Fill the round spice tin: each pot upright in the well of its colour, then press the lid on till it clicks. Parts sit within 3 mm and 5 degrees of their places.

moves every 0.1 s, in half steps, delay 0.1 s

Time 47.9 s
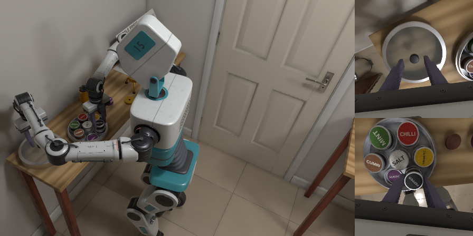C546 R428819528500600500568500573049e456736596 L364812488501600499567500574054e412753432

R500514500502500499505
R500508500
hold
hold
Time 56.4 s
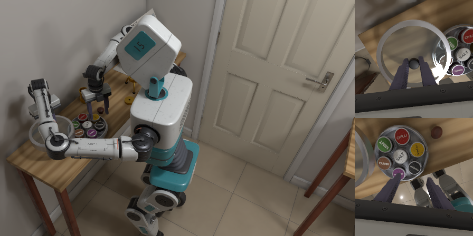C546 R432798527499600499584501554070e460724595 L380800501499600499567501574027e412748434

R565500580e560500578 L583500565
R565504580e567502575 L583502565
R564506581 L580504564
R560510578 L575508562e501494546
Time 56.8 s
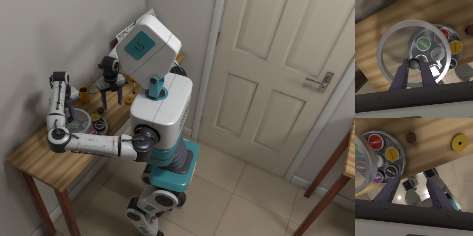C546 R448797547499600499584501554070e478725617 L400800517499600499567501574027e411747445

R554516570 L568512557
R540522550 L551518540
R524522529 L531522523
R510514513 L513514509
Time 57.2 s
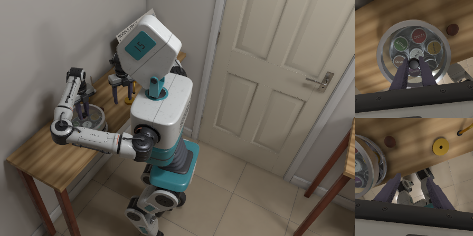C546 R457801559499600499584501554070e490731627 L412804527500600499567501574027e412748453

hold
hold
hold
L498516501
L498534501
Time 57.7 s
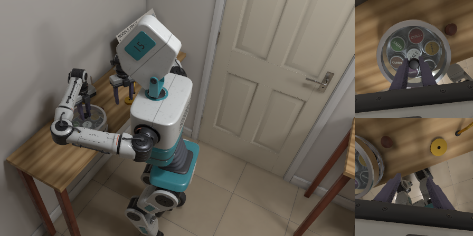C546 R457802559500600499584500554070e490731627 L412805527500600500567500574027e411749453

L500536500502502499500
L500526500
R502500499 L502522499500500500500
L500520500
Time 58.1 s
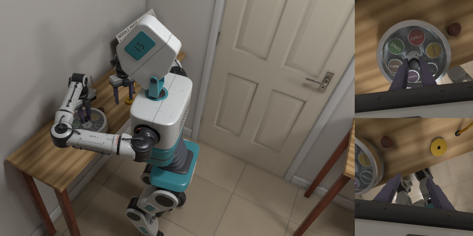C546 R457802559500600500584500554070e490731627 L412813527500600500568500573027e411753452

L500518500
L500516500
L498520501
L498526501
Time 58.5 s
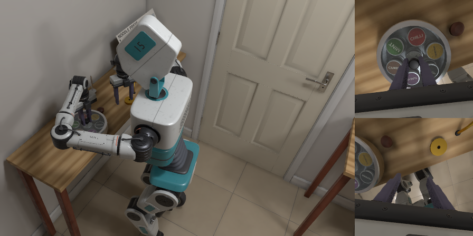C546 R457802559500600500584501554070e490731627 L412815527500600500568500574027e411754452

L498528501
L498532501
hold
hold
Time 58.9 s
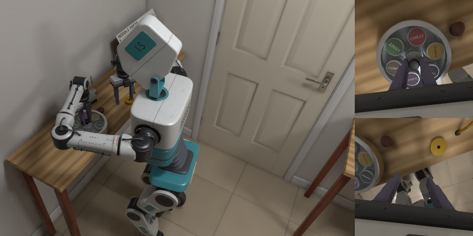C546 R457802559500600500584501554070e490731627 L412816527500600500568500574027e411754452

L498516501
L498506501
L498500501
L499494503
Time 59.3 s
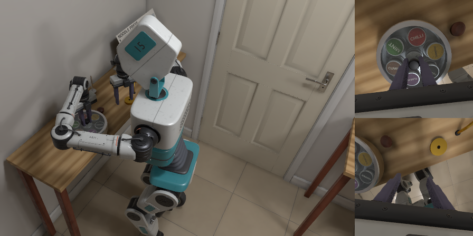C546 R457802559500600500584500554070e490731627 L412816527500600500568500574027e411755452

hold
hold
L499496503501500502540
L498498501501500502540
L498500501500500500540
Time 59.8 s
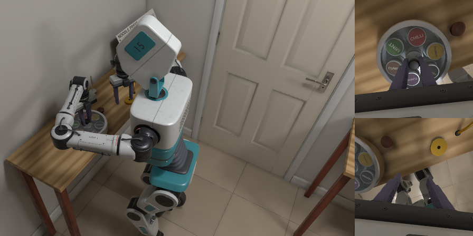C546 R457802559500600500584500554070e490731627 L412816527500600500568500574029e411754452

L500496500500500500531
L500478500
L500452500e502470499
L502426499e503458503
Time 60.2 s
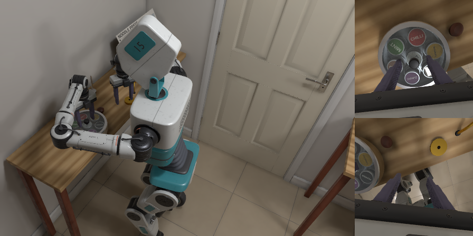C546 R457802559500600500584500554070e490731627 L412810527500600501568500574070e411751452

L504408498e506450508
L510398498e510442507
L520398495e516424501
L541420488e516432492
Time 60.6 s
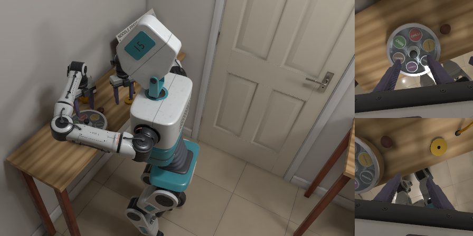C546 R457802559500600500584500554070e490731627 L414789527499600501568500574070e413738453

L560448481e517440484
L555480481e511462482
L542502487e504486489
L523510494
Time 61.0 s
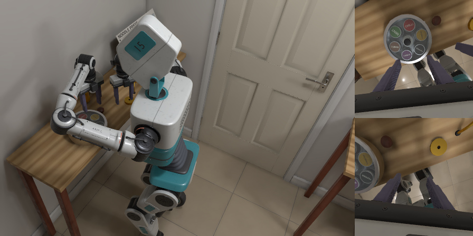C546 R457802559500600500584500554070e490731627 L425783523499600500568500574070e416729450

hold
hold
hold
hold
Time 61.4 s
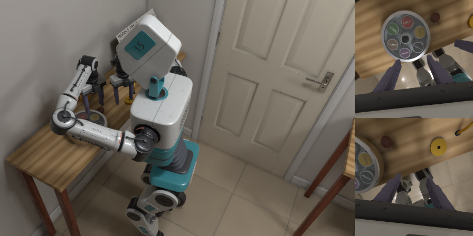C546 R457802559500600500584500554070e490731627 L426783523500600500568500574070e416730450

hold
hold
hold
hold
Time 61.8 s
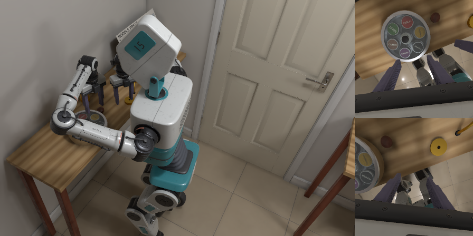C546 R457802559500600500584500554070e490731627 L426783523500600500568500574070e416730450

hold
hold
hold
hold
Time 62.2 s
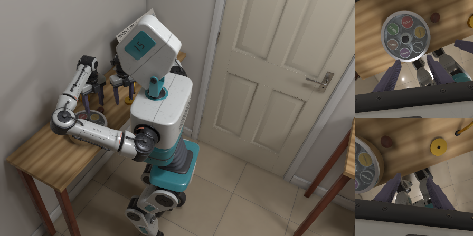C546 R457802559500600500584500554070e490731627 L426783523500600500568500574070e416730450

done
